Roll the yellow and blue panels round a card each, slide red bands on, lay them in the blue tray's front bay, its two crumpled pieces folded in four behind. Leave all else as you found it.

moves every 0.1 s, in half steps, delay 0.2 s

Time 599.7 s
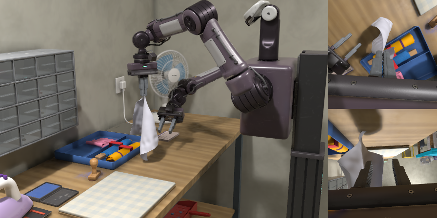C514 R502624632472550418595500468037e589565723 L482581618503600493411500455002e534505563

hold
hold
R502498498
hold
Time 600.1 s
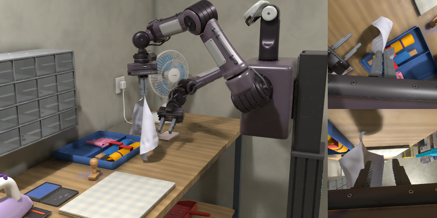C514 R502624632472550418595500468037e589565723 L482581618503600493411500455002e534505563

hold
hold
hold
hold
hold
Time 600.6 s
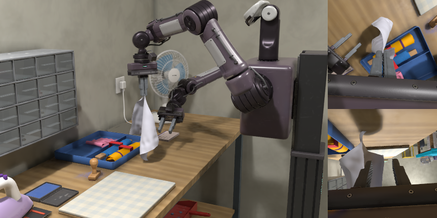C514 R502623632472550418595500468037e589565723 L482581618503600493411500455002e534505563

hold
R499500490500500500497
R496502482
R493504470 L502500496
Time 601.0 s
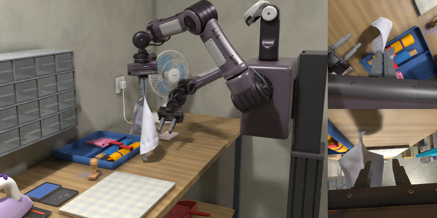C514 R502624631472550418595500468037e588565723 L482581618503600493411500455002e534505563

R488506459
R486508453
R486508453e460504481
R486510455
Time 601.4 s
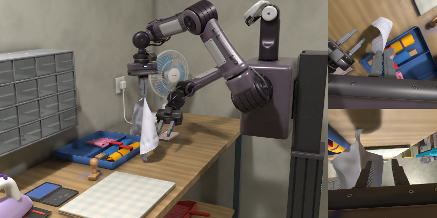C514 R500625624472550418595500468034e582567720 L482581618503600493411500455002e534505563

R486512457500500500497
R486516457500500500500
R487516461
R491512471
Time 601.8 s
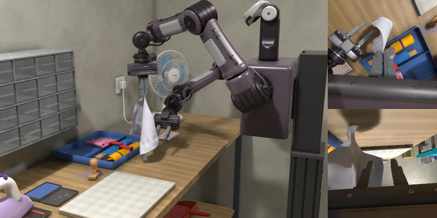C514 R496628614473550418595500468031e575569715 L482581617503600493411500455002e534505563

R494508480
hold
R502500498
hold
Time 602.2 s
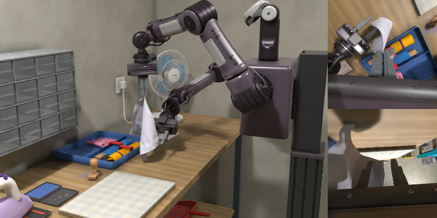C514 R495631609473550418595500468031e571571712 L482581617503600493411500455002e534505563

hold
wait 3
R502498502
hold
hold
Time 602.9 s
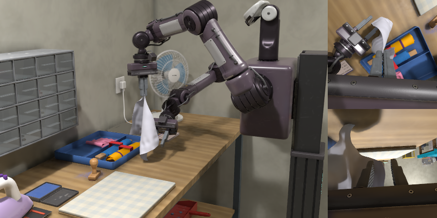C514 R495630610472550418595500468031e571571712 L482581617503600493411500455002e534505563

hold
R502500498500500500492
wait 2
R502498500500500500492
hold
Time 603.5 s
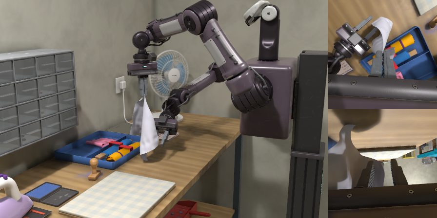C514 R495631610472550418595500468023e571571712 L482581617503600493411500455002e534505563

R502498498500500502493
hold
R502500500500500500497
hold
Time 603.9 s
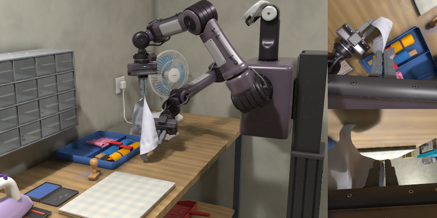C514 R495630610472550418595501468008e572571712 L482581617503600493411500455002e534505563

R502498500500500500497
hold
hold
hold
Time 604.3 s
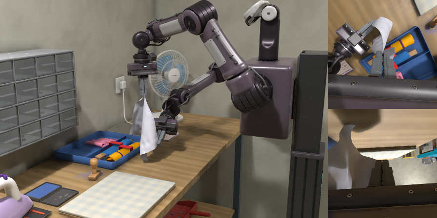C514 R495630610472550418595501468002e572571712 L482581617503600493411500455002e534505563

hold
R507498507504502500500 L502498496
R511494517506502499500 L501498494502500500500
R514492523508502499500 L503498490e487508493
R516490527510502499500 L505500488e485508493
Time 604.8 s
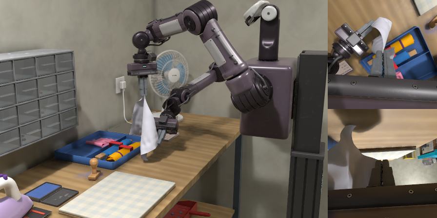C514 R496630612472552419595501468002e573570714 L482581617504600493411500455002e534505562

R518488529510504499500 L505500488500498500500
R519486531512504501500e521472514 L505500486502498498500
R519486533512504501500e521472512 L507498483
R519482533514504499500e521470512 L508498481
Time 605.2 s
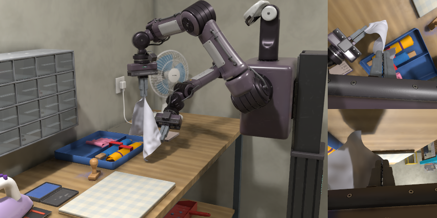C514 R499628618470558424594504465002e578564717 L483581614504600494411501454002e532506559

R521480530514504499500e519470506 L510498479502498500500
R519480531516504499500 L512500477502498498500
R516478529516504497500 L512500475502498498500
R518474525518502494500 L514500475502496498500
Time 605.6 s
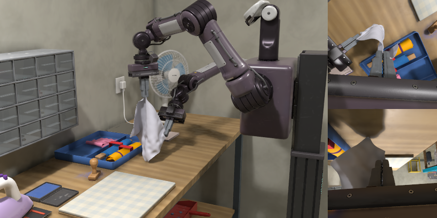C514 R503624626468566432593507463002e583558719 L485581610505600496411503454002e532505553

R522470520517502493500 L518500470502496498500
R525466516519502490500 L519502466502496496500
R533462511519502488500 L525506464500496496500
R537458507519502486500 L529508461500494498500
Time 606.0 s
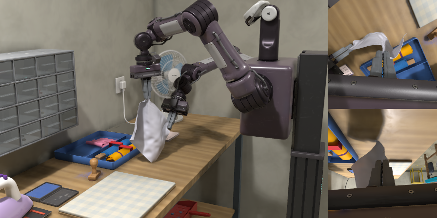C514 R508618631470576442592507462002e586550719 L488581604507600497413505451002e532505545

R540458503519500486500 L531508461500494498500
R542458496519500484500 L533510461500494496500
R542460492519502484500e492450475 L535510463500494496500
R539462491517502487500e492452473 L535512463500494496500
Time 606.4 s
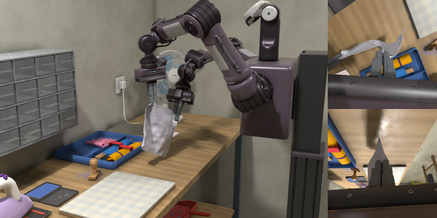C514 R516608632478586454592503462002e586540716 L494584596509600497415507447002e533506535

R537468487515502487500e490458473 L535510465500496498500
R533472485513502487500 L534510469500496498500
R533474483513502489500 L534508473500494498500
R531474483513502491500 L534508473500494496500e510508471
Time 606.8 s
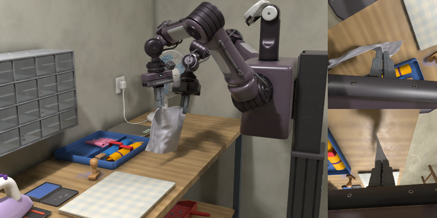C514 R524601629487593465592498460002e584531710 L501586589511599498418508444002e534509525

R531476485511502491500 L532508475
R531480485509502491500 L532508477500496498500
R531482485509502493500 L530508477498496498500
R529484488509502493500 L528508480498496498500
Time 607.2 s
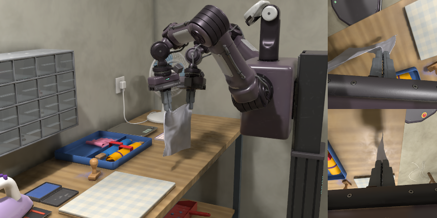C514 R530596626492596473591496459002e582525705 L508588583513599498420510441002e536511517

R527486490507500493500 L527508484
R525488490505500494500 L525506486500498498500
R521488490506502496500 L521506486500498498500
R519492492506502496500 L519504488500498498500
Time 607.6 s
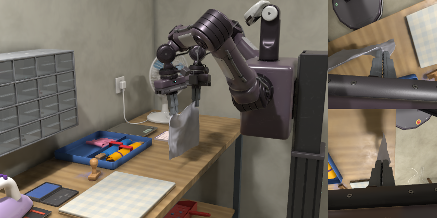C514 R536593623497598479591494458002e581521700 L513590579514599498421510439002e537514512

R512496495
L506500499
R502498502
hold
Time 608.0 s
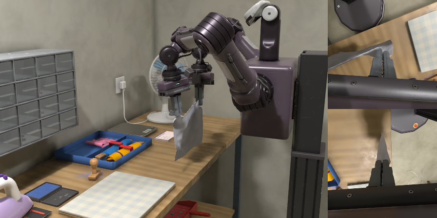C514 R538592622499598482590493457002e581520698 L516591577515599498422511438002e538515510

hold
hold
L504496502
R504498502
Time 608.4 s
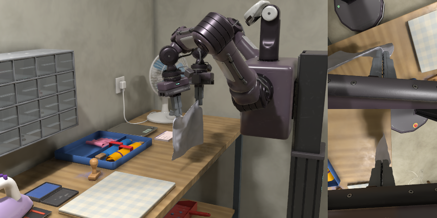C514 R538592622499598482590493457002e581520699 L516591577515599498422511438002e538515510

hold
hold
hold
hold
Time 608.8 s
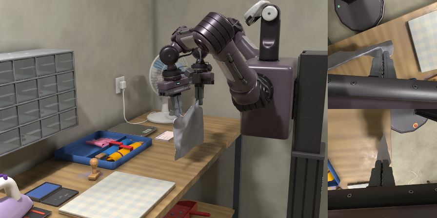C514 R538592622499598482590493457002e581520699 L516591578515599498422511438002e538515510

hold
hold
hold
hold
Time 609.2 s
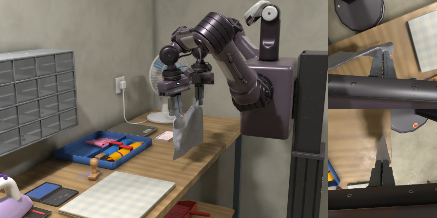C514 R538592622499598482590493457002e581520699 L516591578515599498422511438002e538515510

hold
hold
hold
hold
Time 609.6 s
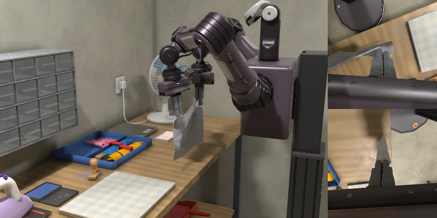C514 R538592622499598482590493457002e581520699 L516591578515599498422511438002e538515510

R502506500 L502506502500500502500
R502514502 L502514502
R502520502502500500500 L502518502500502502500e484514497
R502522502 L502520502502502502500e480518496
R502522502 L502522500502502502500e484516497
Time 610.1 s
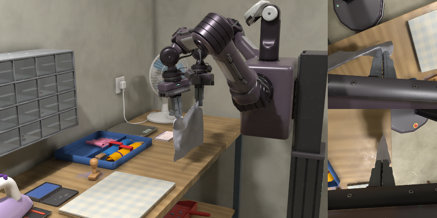C514 R538594622499598482590493457002e580521699 L516593578514599498422510438002e536517510

R502524502502502500500 L500524502
R500526504504502502500e491502493 L500524504502504502500
R498526504e491500493 L498524502
R496524504502500500500 L498526502500504502500
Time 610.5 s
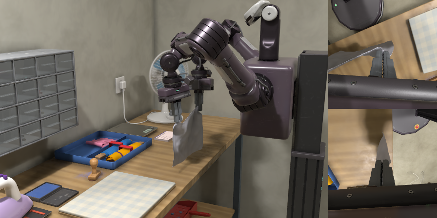C514 R538600622499599484590494456002e578522698 L515598578513599499421510440002e533520509

R496524504502500500500 L496526504502504504500e482516504
R491524509502500500500 L491524507502504504500e476524502
R487522509504500500500 L487522507502504502500
R481522512 L481522512502506502500
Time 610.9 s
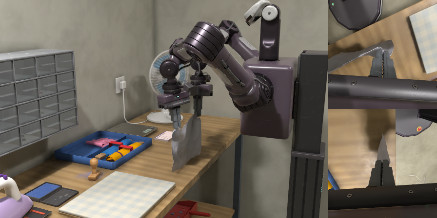C514 R536605623498599486590495456002e576523697 L514604579511599500419509443002e530523508

R477522516504502502500 L475522514502506504500
R475520518 L475522516500506504500
R475520516504500500500 L473520516502506504500
R473520516 L473520516502506504500
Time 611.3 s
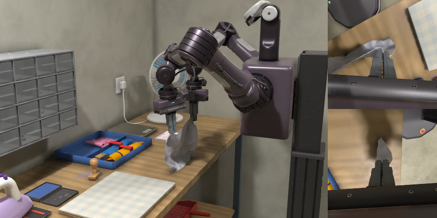C514 R531611626498599488590497456002e573525696 L509610581510600501416509446002e526524512

R473520516504500500500 L471520514502506504500
R471520518 L471520516502506504500
R471520518502500502500 L471518516502506504500e474518520
R471520518504500502500 L471518516
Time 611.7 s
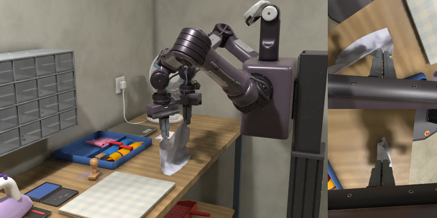C514 R525615629499600491590497456002e569527694 L502614585508600502414508450002e522525516

R471520516 L471520516502504504500
R471518516e487506487 L471518516502506504500
R473518516502502502500 L473518516500506504500e480512524
R475518516 L475518516500506502500e476522520
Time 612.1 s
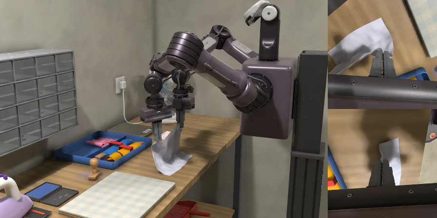C514 R517620633499600493590498456002e566528691 L495619588506600503412506454002e518528520

R477518514 L477518514502504502500
R479518512502500500500 L477516512502504502500
R479516512 L479514512500504504500
R481514512 L481514512500504504500
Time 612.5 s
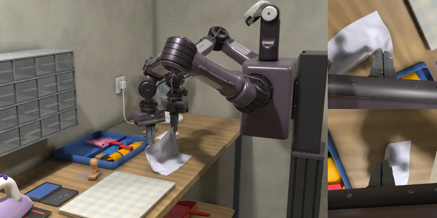C514 R511624636498600494590499456002e564530689 L489623591505600504410506457002e514531523

R485512511500500502500 L485514511e485514515
R487510509 L487510509500502502500e485518509
R489508507 L489508507500502502500e487518509
R494504504 Le493510507
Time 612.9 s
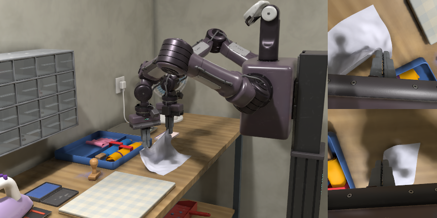C514 R507628639498600495590500456002e562532688 L484627594503600504409504459002e511534526

hold
R504498502
L502498500500502500500
hold
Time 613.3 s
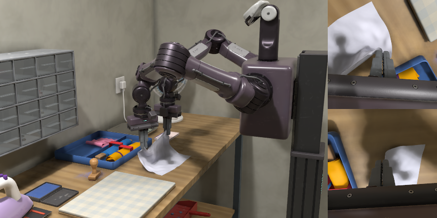C514 R505629639498600495590500456002e561532688 L483628594502600504408504460002e511535526

hold
hold
R508500499 L508500499500496500500
R512502497502500500500 L512500497500494500500
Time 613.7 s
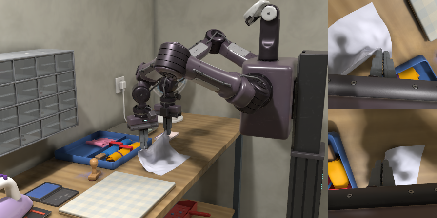C514 R505629639498600495590500456002e561532688 L483628594503600504408504461002e511535526

R515504493 L512502495500494500500
R519504490 L511504493500492500500
R521506490500498500500 L515508493500490500500
R523508490 L519508492500488500500
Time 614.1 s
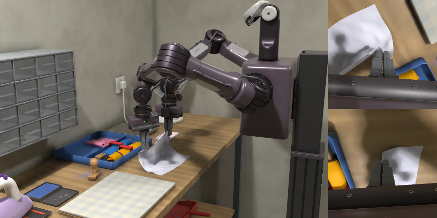C514 R508630638498600496590500456002e561532688 L484628593503600504410504457002e511536524

R525512488502498500500 L521510490500488500500
R527514486 L521512490498486500500
R527516486502500498500 L523516488498484498500
R529518486502498498500 L523518488500484498500
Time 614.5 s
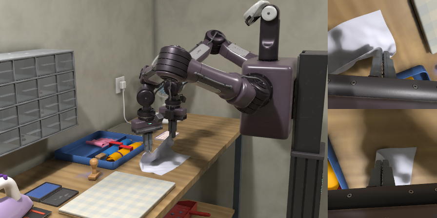C514 R512632635498600497591501458002e561533688 L488631591502600504414504449002e511538522

R531520483e493504493 L525522486500484500500
R531522483 L527522486500482500500
R527522486502498500500 L525522488500482500500
R523520488 L519522492500482500500
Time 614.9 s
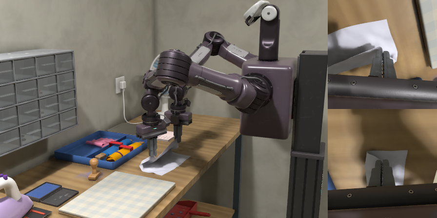C514 R518636632499600498591500458002e560535687 L493636588502600504422504438002e512541518

R519520490 L517520493500484498500e498506500
R519520490500500500500 L515520493500486498500
R517518493502498500500 L514516495498486500500
R516516495 L514516495498488500500e494520499
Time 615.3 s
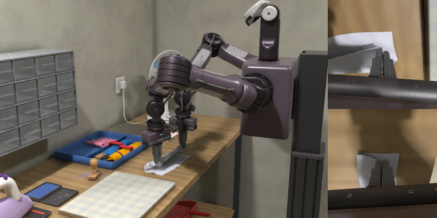C514 R523641629499600499591500459002e558537686 L497640586503600504430505428002e512543516

R512512495 L510514497500490500500e495524492
R510510497 L508510497500492500500e496520496
L506504498500496500500
hold
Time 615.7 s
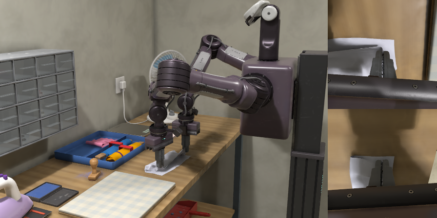C514 R525645627499600500592501460002e556539685 L499644585503600504437505423002e511547515

hold
L502498502
hold
hold
hold
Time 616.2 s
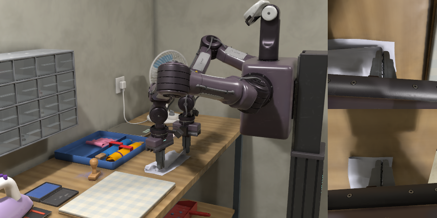C514 R525645627499600500592501460002e556539685 L499645585503600504438505422002e511548515

L500498502
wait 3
R502504500 L502502500
R502508500 L502506498500500500515
R502510502 L502506498
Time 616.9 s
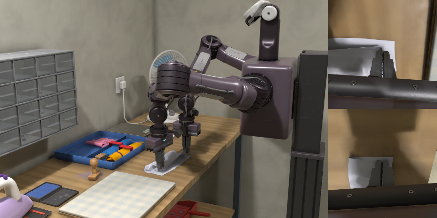C514 R525645627499600500592501460002e556539685 L499645585503600504438505422002e511548515

R502506502 L502502498500500500531
R502502500500500500500 L502500498
R502500500 L502498498500500500528
L500498498
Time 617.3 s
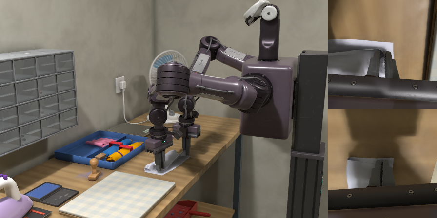C514 R525647627500600500592500460002e556540685 L498646584503600504438505422023e511548515

R502500502500500500513 L500498498
hold
L502496500
R504498500 L502494502
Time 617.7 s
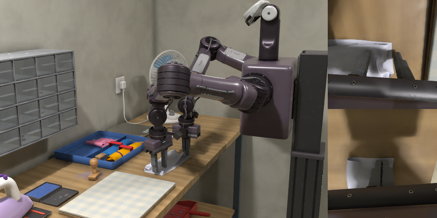C514 R525647627500600500592500461002e555540684 L498646584503600505438505422044e511548514

L504494502
hold
hold
hold
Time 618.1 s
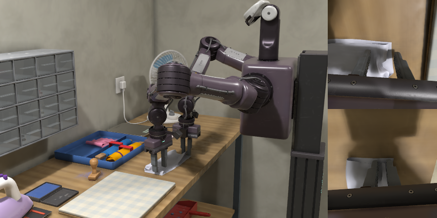C514 R526647627500600500592500460015e555540684 L498645584503600504437505422044e511548514

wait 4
R508500497
R516500495
R525500490
R529498488
R525498490
